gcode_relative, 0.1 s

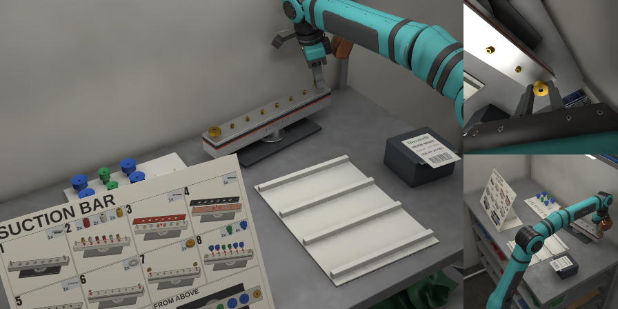R 860 -138 110, -13 -17 -98, 80 -60 0, 27. Base. Camera -31 878 849, 63 -50 -59, -65 -76 -4

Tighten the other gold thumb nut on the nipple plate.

G91 G1 X0.0 Y0.0 Z0.0 A0.0 B0.0 C0.0 S0.2
